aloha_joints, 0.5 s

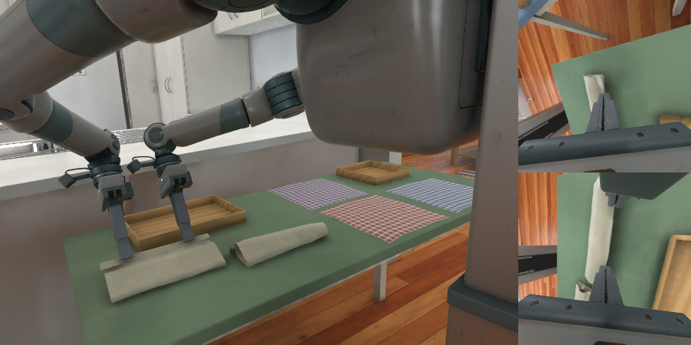R joints 68 -2 -92 52 101 -90 -29, 548 77 56, -50 8 -86, 85 -14 -51, 2. L joints 77 25 -109 68 106 -88 -58, 570 220 56, -50 8 -86, 85 -14 -51, 2. Torso joints 740. Base. Camera -175 437 413, 75 -61 -25, -64 -76 -5
[1.350, 0.430, -1.905, 1.180, 1.842, -1.540, -1.017, 0.01, 1.191, -0.029, -1.610, 0.906, 1.756, -1.564, -0.498, 0.01, 0.740, 0.000, 0.000, 0.000]

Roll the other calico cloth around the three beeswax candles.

[1.301, 0.359, -1.931, 1.021, 1.880, -1.577, -1.103, 0.00, 1.145, -0.100, -1.603, 0.703, 1.772, -1.604, -0.630, 0.00, 0.739, 0.000, 0.000, 0.000]
